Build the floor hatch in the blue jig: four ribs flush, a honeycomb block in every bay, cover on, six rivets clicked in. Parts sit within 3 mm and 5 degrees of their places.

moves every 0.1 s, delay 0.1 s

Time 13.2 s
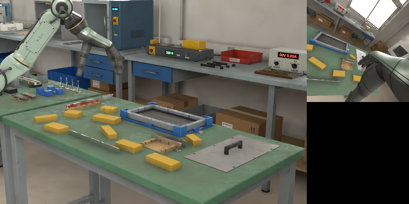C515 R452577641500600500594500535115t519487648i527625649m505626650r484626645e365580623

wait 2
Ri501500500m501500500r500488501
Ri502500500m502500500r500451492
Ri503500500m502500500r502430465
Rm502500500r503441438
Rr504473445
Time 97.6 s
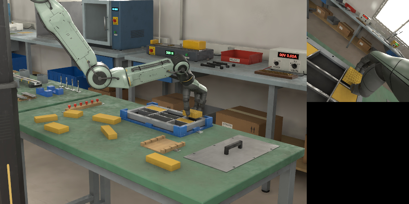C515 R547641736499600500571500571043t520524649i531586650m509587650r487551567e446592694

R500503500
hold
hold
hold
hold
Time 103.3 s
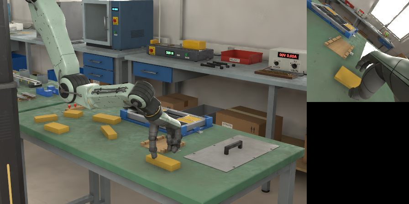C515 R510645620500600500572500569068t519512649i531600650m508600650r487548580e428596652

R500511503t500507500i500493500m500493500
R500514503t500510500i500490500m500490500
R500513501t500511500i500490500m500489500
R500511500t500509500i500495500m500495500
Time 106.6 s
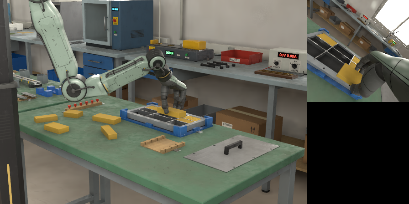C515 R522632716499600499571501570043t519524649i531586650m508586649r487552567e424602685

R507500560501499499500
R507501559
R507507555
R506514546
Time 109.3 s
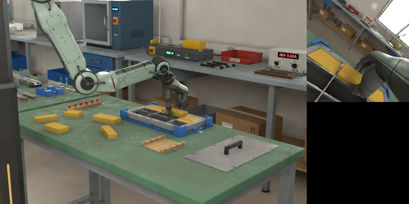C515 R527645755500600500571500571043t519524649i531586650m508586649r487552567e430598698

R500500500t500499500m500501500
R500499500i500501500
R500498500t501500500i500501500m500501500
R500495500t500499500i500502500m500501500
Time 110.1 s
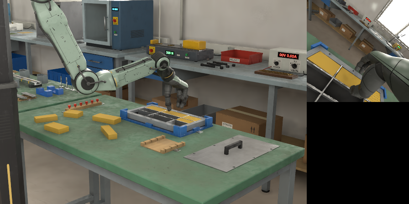C515 R527638755500600500571500571055t519518649i531593650m508593650r487551569e431598698

R500484500r500499506
Rr500500504
Rr500500503
hold
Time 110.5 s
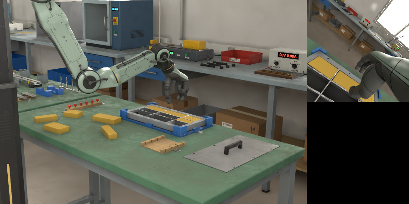C515 R527631755500600500571500571058t519517649i531595650m508595650r487548578e433597699

hold
B495500500
B486500501
B476500502
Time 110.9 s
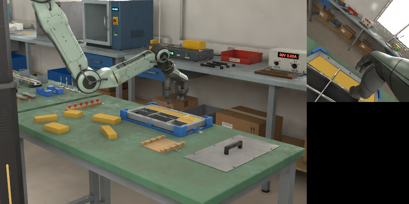C515 R527632755500600500571500571058t519517649i531595650m508595650r487548579e432597699

B467500503
B459500503
B452500504
B447500504
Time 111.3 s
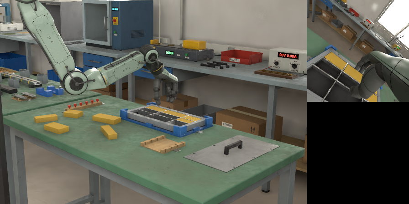C515 R512631747500600500570500571058t519517649i531595650m508595650r487548579e420597692

B443500505
B441500505
B441500505
B442500504
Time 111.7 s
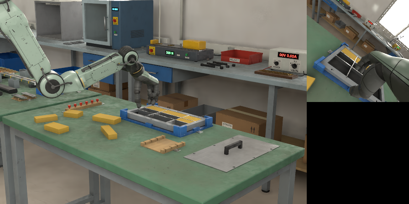C515 R490631736500600500569500572058t519517649i531595650m508595650r487548579e399597679

B445500504
B450500504
B457500504
B464500503
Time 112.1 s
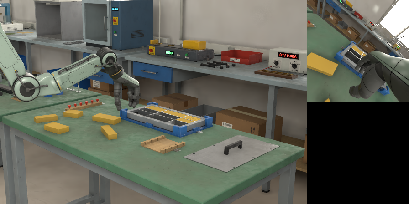C515 R469631724500600500569500573058t519517649i531595650m508595650r487548579e379597667

B473500502
B482500502
B492500501
hold
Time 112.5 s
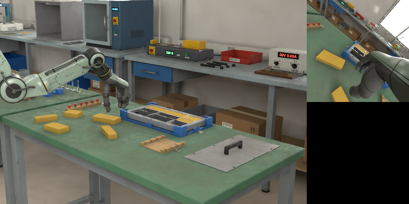C515 R459631720500600500568500573058t519517649i531595650m508595650r487548579e368597660

hold
hold
hold
hold
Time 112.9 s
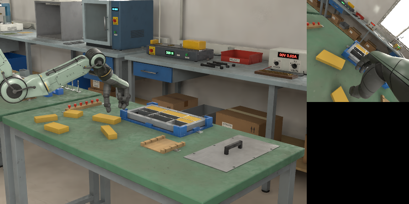C515 R460632720500600500568500573058t519517649i531595650m508595650r487548579e368597660

hold
hold
R498502494500505500500
R495503486500511500500
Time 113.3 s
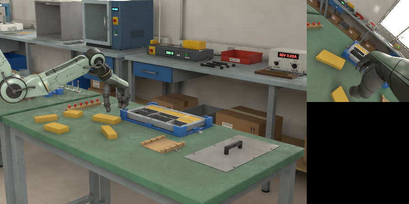C515 R460632719500600500569500573058t519517649i531595650m508595650r487548579e368597660

R492504477500518500500
R490506471500523500500
R489514470500523500500
R490521474499521500500
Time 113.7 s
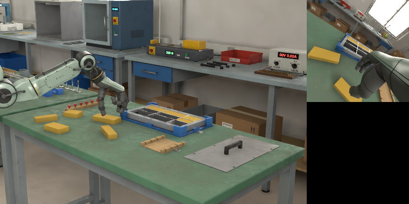C515 R456634709500600501587500550058t519517649i531595650m508595650r487548579e359601656

R494524484499513500500
R498521495
R500515499500501500500
R500508500
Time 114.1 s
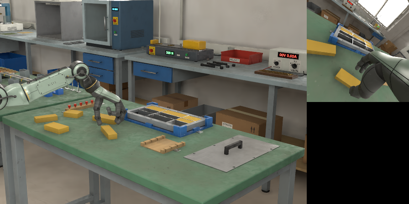C515 R454643703500600500593500536058t519517649i531595650m508595650r487548579e351604653

R500504500
hold
hold
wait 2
R500504500t500504500i500496500m500497500
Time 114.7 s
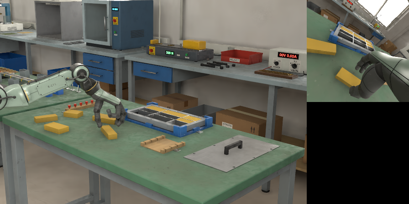C515 R454645703500600500594500535058t519517649i531595650m508595650r487548579e351604652

R500510499t500507500i500493500m500493500
R500513499t500510500i500490500m500490500
R500514500t500511500i500490500m500489500
R500511500t500501500i500499500m500499500
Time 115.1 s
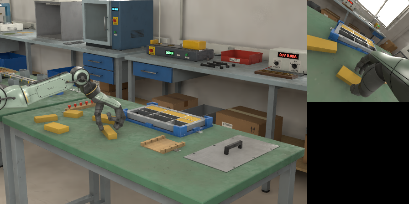C515 R454649703500600500594500535042t519525649i531586650m508586650r487548579e350604652

R500508500t501507499i499496499m500497499r500500498
R500504500t500502499i500498499r500501500
Rt501509498i500494499m500494499r500500498
Rt501514497i499492499m500492498r500500496
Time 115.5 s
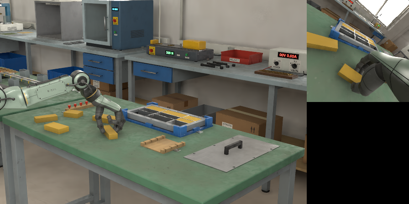C515 R454652703500600500594500535035t519529648i531583649m508583649r487549579e350604652

Rt501516497i499492499
Rr500500497
Ri499492498m499493498r500500497
R500499500r500500497
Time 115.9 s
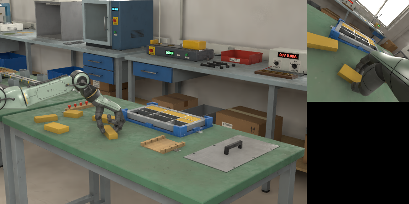C515 R454652703500600500594500535033t519530648i531582650m508582649r487549574e350604652

R500495500r500501497
R500486500r500501497
R500475500
R500463500r500501497
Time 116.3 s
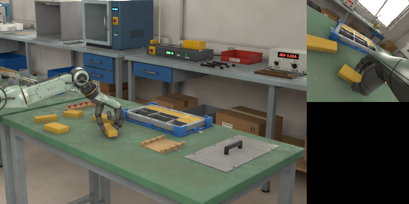C515 R454648703500600500594500535033t519530648i530582650m508582649r487550570e350604652

R500456500
R500462500
R500473500r500502499
R501485500
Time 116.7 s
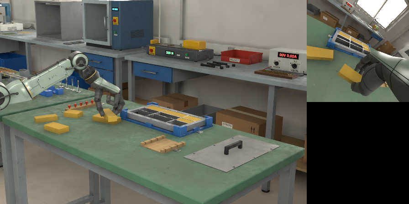C515 R454631703500600500594499535033t519530648i530582650m508582649r487550568e353603653

hold
hold
hold
hold
B500500497
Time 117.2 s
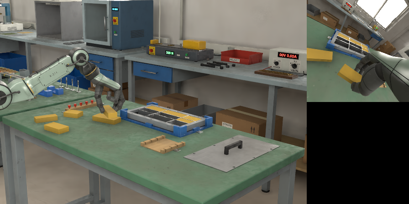C515 R454629703500600500594500535033t519530648i530582650m508582649r487552567e355603654

B500500489
B500500477
R500500499500501500500 B500500466
B500500456
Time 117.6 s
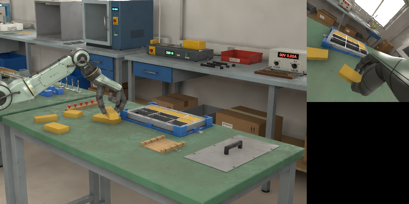C515 R458629696500600500595500531033t519530648i530582650m508582649r487552567e356603653

R500500499 B500500449
R500500499 B500500443
B500500440
B500500439
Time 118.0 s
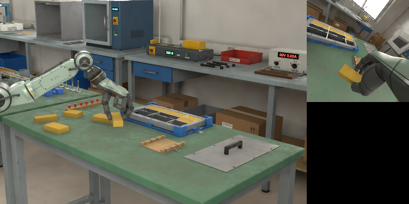C515 R466629672500600500599500514033t519530648i530582650m508582649r487552567e358603646

B500500442
B500500446
B500500453
B500500461
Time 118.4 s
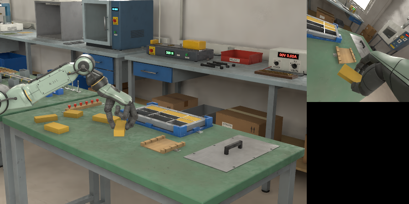C515 R471629644500600500600500497033t519530648i530582650m508582649r487552567e360603638

B500500472
R500500501 B500500483
R500500502499500500500 B501500494
B507500499
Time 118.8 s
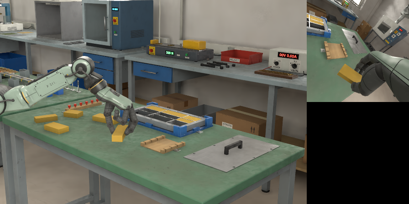C515 R471629633500600500599500490033t519530648i530582650m508582649r487552567e361603633

B516500501
B527500500
B536500500
B544500499
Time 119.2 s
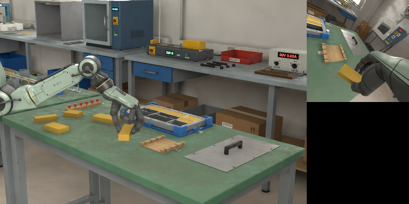C515 R479628634500600500599499490033t519530648i530582650m508582649r487552567e367603634

B550500499
B555500498
B557500498
B558500498
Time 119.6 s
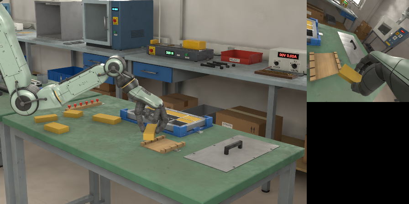C515 R502629637500600500599500489033t519530648i530582650m508582649r487552567e388603637

B558500499
B556500499
B551500499
B545500499
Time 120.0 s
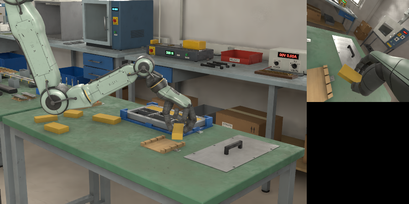C515 R527629639500600499599500489033t519530648i530582650m508582649r487552567e413603640

B537500499
B528500499
B518500499
B508500500
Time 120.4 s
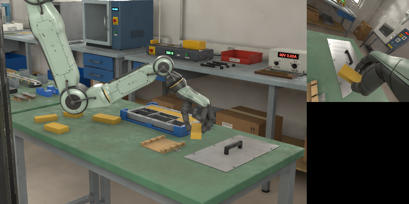C515 R542629641500600499599500489033t519530648i530582650m508582649r487552567e430603642

B502500505
B500500515
B500500527
R501500502500499500500 B500500538
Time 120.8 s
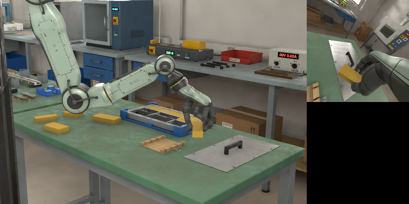C515 R543629645500600500600500491033t519530648i530582650m508582649r487552567e432603643

B500500546
R500500501 B500500553
B500500558
B500500561
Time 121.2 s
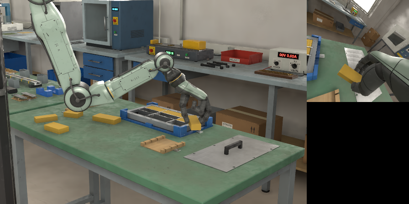C515 R541629669500600500600500507033t519530648i530582650m508582649r487552567e432603650

B500500560
B500500557
B500500553
B500500546
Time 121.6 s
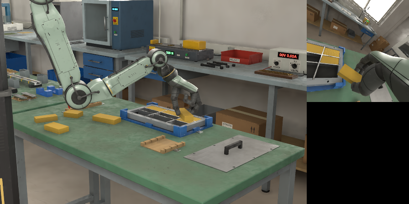C515 R533629697500600500597500525033t519530648i530582650m508582649r487552567e429603658

B499500537
B499500526
B500500514
R501500498
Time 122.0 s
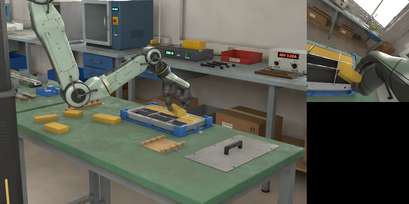C515 R526629711500600500594500535033t519530648i530582650m508582649r487552567e427603663

hold
hold
hold
hold
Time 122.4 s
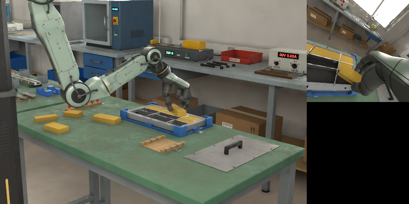C515 R526629711500600500594500535033t519530648i530582650m508582649r487552567e427603663

R498500509500497500500
R496501520500493500500
R492503533500488500500
R490503544500485500500
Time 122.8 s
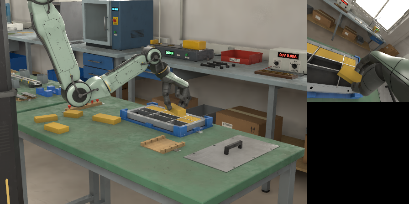C515 R525629717500600500591500541033t519530648i530582650m508582649r487552567e427602664

R488503551500483500500
R488505553501482500500
R490512546501484500500
R492519536501487500500
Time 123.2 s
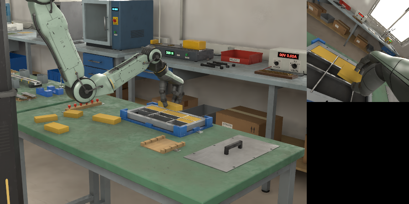C515 R520632739500600499577500563033t519530648i530582650m508582649r487552567e431600671

R495520520501492500500
R498517506
R499512500
R500508499
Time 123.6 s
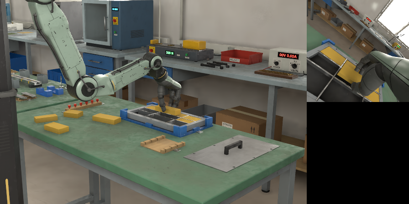C515 R519640747500600499571500571033t519530648i530582650m508582649r487552567e432599674

R500505499
R500503500
hold
hold
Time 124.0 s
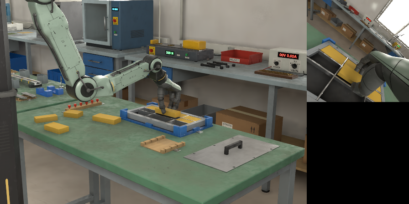C515 R519642747500600500571500571033t519530648i530582650m508582649r487552567e431600673

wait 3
R500500499501500501500
R499499499501499502500
R499500499501499501500
R500502500501499501500
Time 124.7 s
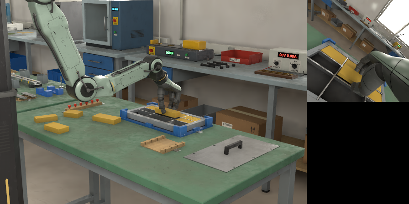C515 R518642746499600501571500571033t519530648i530582650m508582649r487552567e432600673

R500504499
R501505500
R500507500
R500506500
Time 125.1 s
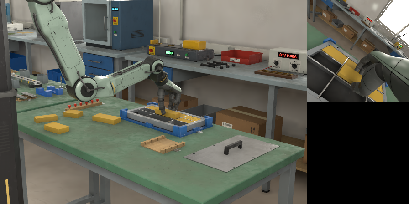C515 R518643746498600502570500572033t519530648i530582650m508582649r487552567e432600673

R499504500
R500502500
Rt500515496m500493498
R500501500
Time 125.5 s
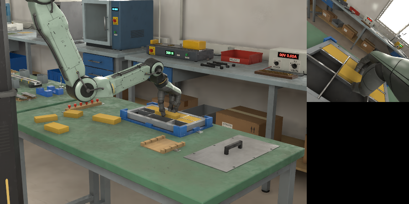C515 R518645746498600502570500572033t519530648i530582650m508582649r487552567e431600673

hold
hold
hold
Rt500508498i500496499m500496499
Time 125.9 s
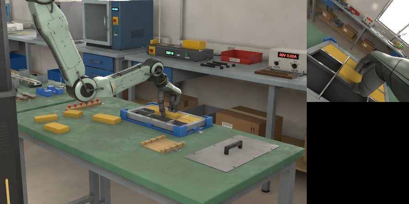C515 R518645746498600502570500571033t519530648i530582650m508582649r487552567e431600673

R500500500t500500501i500499500m500499500
Rt500499500i500501500m500501500
R500499500
R500497500t500500499i500501500m500502500
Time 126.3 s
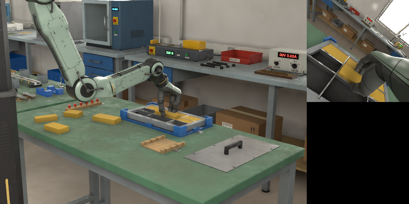C515 R518645746498600502570500571036t519527649i530582650m508582649r487552567e431600673

R499494500i500501500m500502500
R496483500t500496500i500505500m500505500r500500501
R488475501500499500500t500492500i500509500m500508500r500498505
R468478503500497499500t500489500i500511500m500511500r500498506
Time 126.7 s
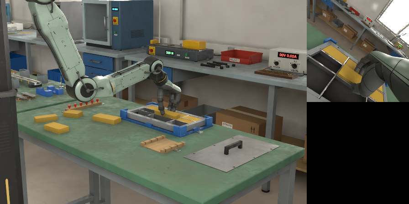C515 R518641746498600502570500571039t519527648i531585650m508585649r487552567e431600673

R447487504499495500500t500489500i500511500m500511500r500499506
R436494504499494500500t501489500i500511500m500511500r500499506
R434498505499494500500t501492500i500508500m500508500r500499506
R434501505499494500500r500498505
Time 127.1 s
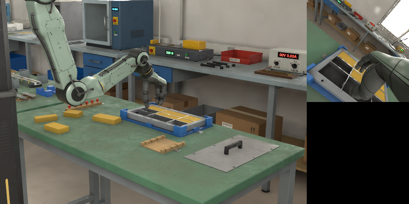C515 R498634748499600501565500576066t519513648i531599650m508599649r487550575e420603668

R434501505500493501500
R434501505500493501500
R434502505500494500500
R438508505500494500500
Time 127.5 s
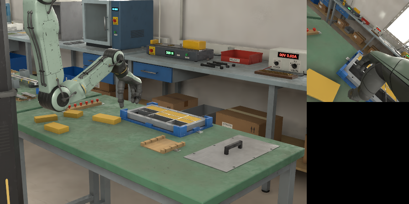C515 R469634750500600501558499581075t520509648i531603650m508604649r487548580e406606659

R446515504499495501500
R467520503
R487522501500498501500
R498517500
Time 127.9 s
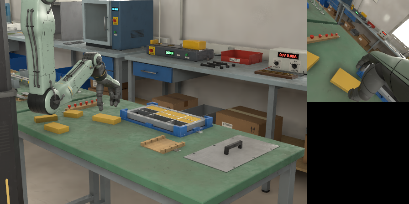C515 R447640752501600500553500585075t520509648i531603650m508604649r487548580e400607650

R500509500
R500503500
hold
hold
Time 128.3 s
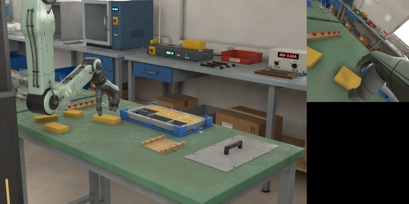C515 R447645752500600500552500585075t520509648i531603650m508604649r487548580e399606648

hold
hold
R501505500t500506500i500496500m500497500
R501511499500501500500t500509500i500493500m500493500
R501514499t500512500i500490500m500490500
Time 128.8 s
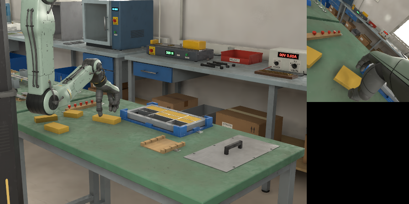C515 R447646752500600500552500585071t520512648i531601650m508602649r487548580e399606648

R500514500t500510500i500489500m500489500
R500511500t500503500i500495500m500495500
R500508500t500497500i500496500m500496500
Rt500504500i500498500m500499500r500500499
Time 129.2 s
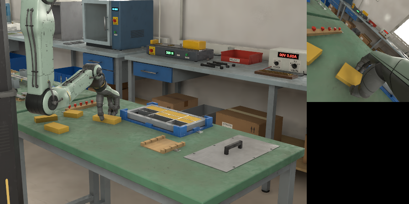C515 R447651752500600500553500585054t520519648i531592650m508592650r487548580e399606647

Rt501512499i500495499m500496499r500500497
Rt501519498i499494499m500495499r500500496
Rt501517498r500500496
Rt501517497i499491499m500492498r500500496
